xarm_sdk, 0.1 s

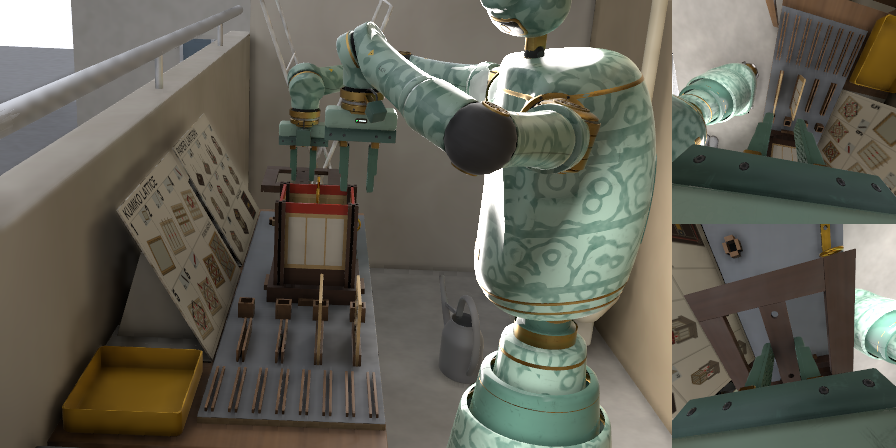R 527 -268 950, 0 0 -100, -100 -4 0, 29. L 401 271 1080, 1 -1 -100, 100 4 1, 30. Base. Camera 397 1537 1415, 3 -95 -31, -100 -4 4
right.set_servo_cartesian([527.2, -268.4, 949.6, -179.9, 0.0, -87.9])
right.set_gripper_position(225)
left.set_servo_cartesian([400.6, 270.7, 1079.6, 179.6, 0.4, 92.1])
left.set_gripper_position(235)
base.move(0.0, 0.0, 0.0)

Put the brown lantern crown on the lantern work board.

right.set_servo_cartesian([527.9, -267.0, 894.4, -179.7, 0.0, -87.9])
right.set_gripper_position(150)
left.set_servo_cartesian([400.5, 270.9, 1079.6, 179.6, 0.4, 92.0])
